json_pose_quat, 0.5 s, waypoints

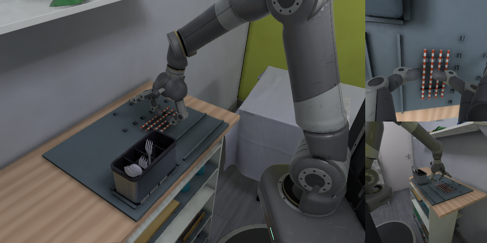R 444 -341 79, 21 1 -98, 80 -58 16, 23, tips 0 -24 158, 30 125 157, 0 22 160, -30 124 157. Base. Camera 404 475 681, -3 -80 -60, -100 2 2
{"arm": {"position": [0.444, -0.341, 0.079], "rotation": [0.044, 0.883, 0.458, 0.095], "gripper": 0.023, "thumb": [0.000, -0.024, 0.158], "index": [0.030, 0.125, 0.157], "middle": [0.000, 0.022, 0.160], "ring": [-0.030, 0.124, 0.157]}, "base": [0.000, 0.000, 0.000]}

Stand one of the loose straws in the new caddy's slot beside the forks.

{"arm": {"position": [0.444, -0.351, 0.048], "rotation": [0.076, 0.887, 0.453, 0.036], "thumb": [0.000, -0.025, 0.158], "middle": [0.000, 0.023, 0.160], "ring": [-0.030, 0.124, 0.158]}}
